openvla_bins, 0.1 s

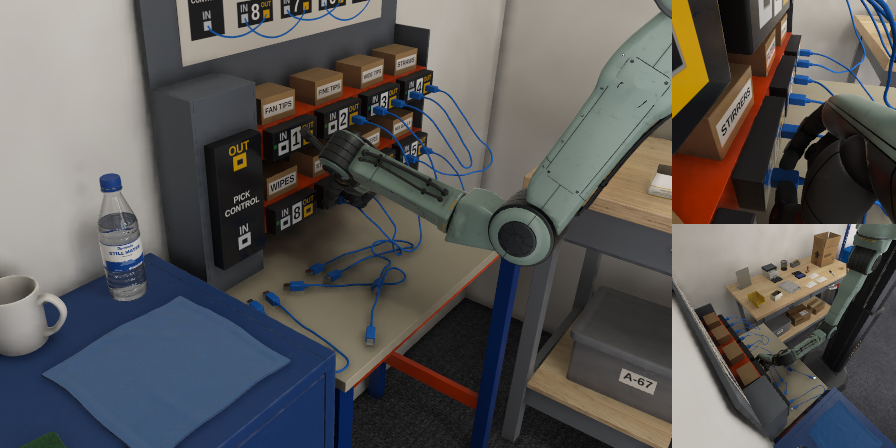R 1 -47 1369, -39 55 73, 73 -30 62, 1, tips 19 42 128, 26 70 132, 8 54 76, -13 52 67. Base. Camera 714, 2 -88 -48

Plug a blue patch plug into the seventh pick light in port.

126 128 129 128 126 129 0 128 128 128 128 128 128 128 128 128 128 128 128 128 128 128
